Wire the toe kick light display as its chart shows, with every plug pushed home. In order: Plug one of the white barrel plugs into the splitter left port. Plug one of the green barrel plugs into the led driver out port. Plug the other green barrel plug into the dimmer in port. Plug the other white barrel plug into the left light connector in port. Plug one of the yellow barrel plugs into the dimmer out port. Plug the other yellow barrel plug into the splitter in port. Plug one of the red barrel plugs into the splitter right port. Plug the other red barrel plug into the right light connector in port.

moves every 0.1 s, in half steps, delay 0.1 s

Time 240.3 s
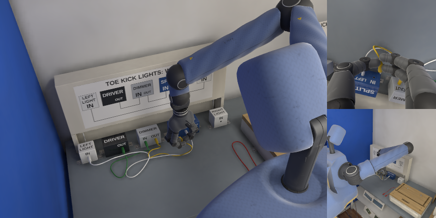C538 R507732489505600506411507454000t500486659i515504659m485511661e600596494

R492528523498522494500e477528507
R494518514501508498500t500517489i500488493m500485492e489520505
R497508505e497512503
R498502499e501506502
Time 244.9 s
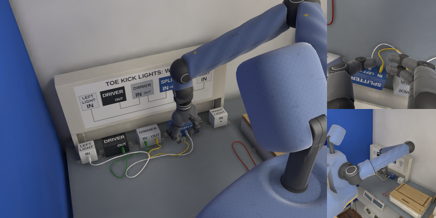C538 R512727492501599512417508444023t500477659i515522660m485522660e604593493

R556498463519438509500e593500491
R552500466520438504500e580502489
R549498467519440501500
R547498467517438495500
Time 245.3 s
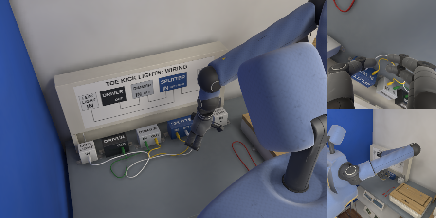C538 R526727484486596525457517411023t500477659i515522660m485522660e627591490

R547498469516438489500e570540496
R546498472512438484500e561540496
R544498472506440479500
R542498473501440477500
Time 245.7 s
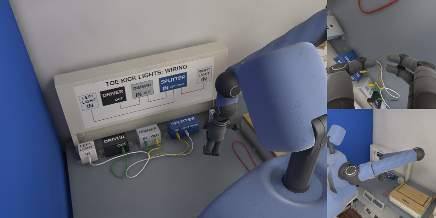C538 R535727479484595527499527404023t500477659i515522660m485522660e637596489

R540498472499438477500
R542496473498438478500e536496487
R542496473498438480500e536496487
R542498473497438482500e540500486
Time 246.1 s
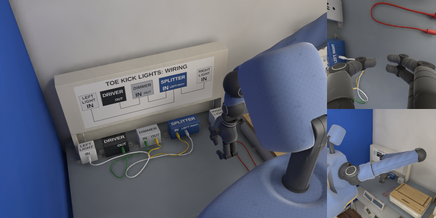C538 R546726472489597520553522418023t500477659i515522660m485522660e646595486

R544498472493438483500e541502484
R544496472490438482500e540502486
R544496472489438484500e539502484
R546498472488438487500
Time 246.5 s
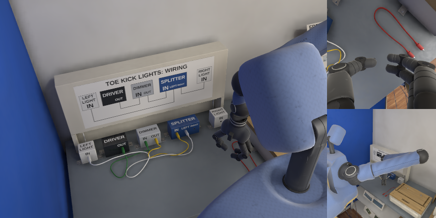C538 R556727466495599510587509452023t500477659i515522660m485522660e654594483

R549500469488436489500
R554506465489436493500e566548482
R556514464492438494500e570558483
R551524468495446497500e553546482
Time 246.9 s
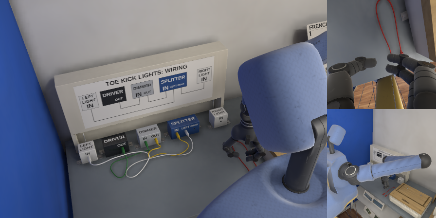C538 R568729459499600501600501499023t500477659i515522660m485522660e666602479

R538526472498458499500e540532486
R527524477499472498500e529524491
R516518485501486498500
R508508491500494500500
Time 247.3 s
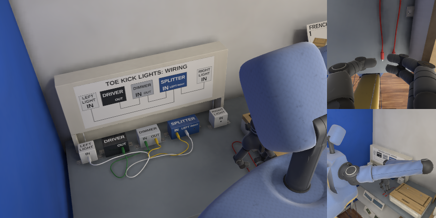C538 R575734455500600500598500522023t500477659i515522660m485522660e671607478

R503502495500498500500
R501500498
hold
hold
hold
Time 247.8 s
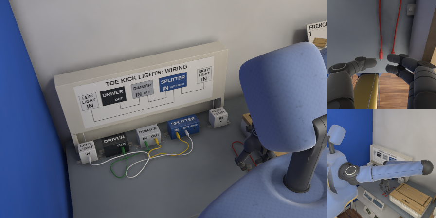C538 R576735454500600500597501523023t500477659i515522660m485522660e672607477

R497510503503498495500
R493524511503494489500
R489538514503492482500
R491546511505492482500
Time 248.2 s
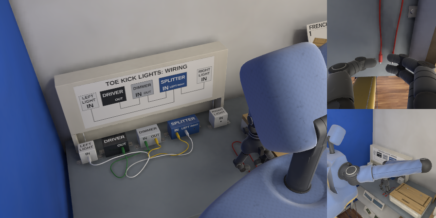C538 R575740457507600501596493527023t500477659i515522660m485522660e660608484

R495538506505496488500e442514528
R500524500e480512510
R501510498
R501504496
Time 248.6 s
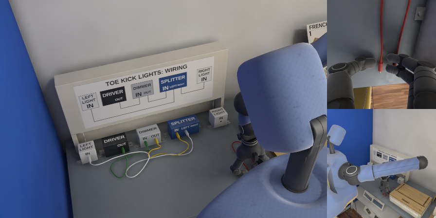C538 R574747458512599503595487528023t500477659i515522660m485522660e652610488

hold
R498498499
hold
hold
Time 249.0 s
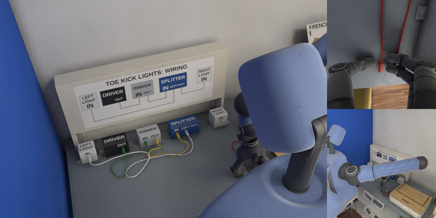C538 R574747458512599503595487528023t500477659i515522660m485522660e651610488

R499500496t500504500i500496500m500496500
R497504497t500505500i500495500m500495500
Ri500495500m500495500
Rt500503500i500495500m500495500
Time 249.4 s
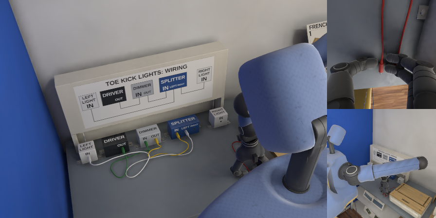C538 R574748458512599503595487528015t500480658i515519660m485518660e651611488

Rt500503500i500495500m500495500
Ri500495500m500495500
Rt500503500i500495500m500495500
Rt500503500i500495500m500501500
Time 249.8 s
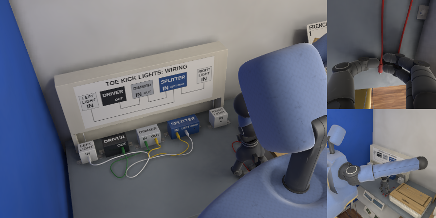C538 R574748458512599503595487528006t500484658i515513660m485512660e651611488

Rt500499500i500495500
Rt500501499i500498499m500497499
Rt500502499i500499499m500495499
hold
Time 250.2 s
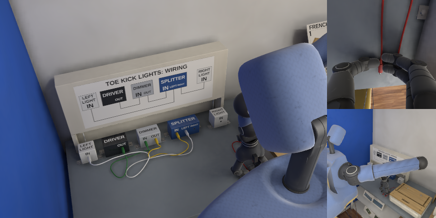C538 R574748458512599503595487528004t500484658i515509660m485512660e651611488

Rt500503499i500499499
Rt500504498i500498499m500496498
R499496498m500495498
R499490498t500505498i500497499
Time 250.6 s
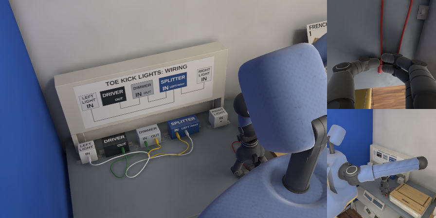C538 R574748458512599503595487528003t500485658i515509659m485512660e651611488

R499480496
R499470496500502500500t500506497m500494498
R498454499502514501500t500507496i500496498m500493497
R494438502505530503500e534464481
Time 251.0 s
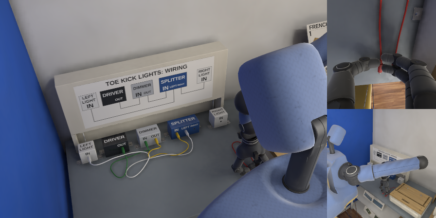C538 R574742458512599504596488523002t500485659i515508659m485511660e653607486

R486434508504548507500t500508496i500496498m500492497e541464475
R477438515505560511500i500496498e540468473
R469452522508566514500t500509495i500495497m500492496
R462466528511566516500t500510494m500491495
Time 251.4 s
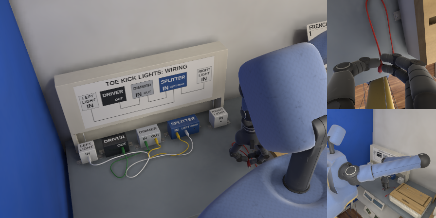C538 R569729461505600505598496480000t500486659i515506659m485511661e660600482

R462482528511564516500
R462490528511564517500e510506497
R462494526510566518500t500511493i500494497m500490495e502504499
R462496526509566516500e495508506
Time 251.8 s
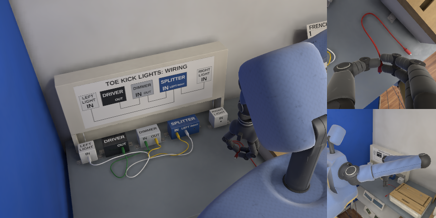C538 R561726468496599512576511435000t500486659i515506659m485511660e660600482

R464498525509566516500e488510508
R462498526507566517500t500512492i500494496m500488494e484506509
R462498526505566517500e482504510
R464498525504566520500t500513492i500493496
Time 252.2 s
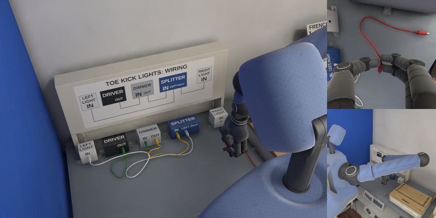C538 R553727475492598520532522408000t500486659i515505659m485511660e654600484

R464496525504566520500
R464498525502564520500t500514491m500487493
R462498526500564521500t500515490i500492495m500486493e492510509
R462496528496564520500e492506507
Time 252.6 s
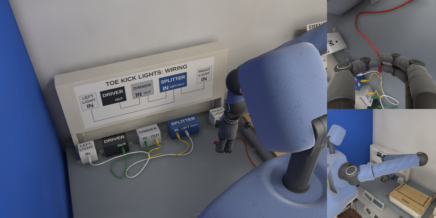C538 R544727481488596526480523405000t500486659i515505659m485511660e649602487

R460496528487562519500e491510505
R461500530477562515500t500516489i500491494m500485492e495514506
R462504534472560510500e488518508
R461508537469560507500e484522511
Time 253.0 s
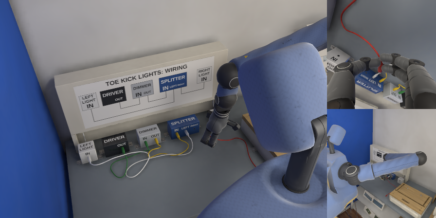C538 R537727488488597519440508420000t500487659i515504659m485511660e646602488

R462518541468560503500e473528514
R466526541471558500500e470536517
R472532540479548498500e472538517
R481536533485538498500e477534513
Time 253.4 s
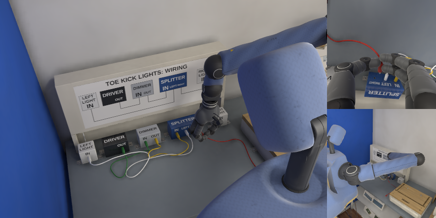C538 R528733498491600499410491458000t500487659i515504658m485511660e638609492

R490530522494522500500
R495518512
R497508505
R498502501500500500500
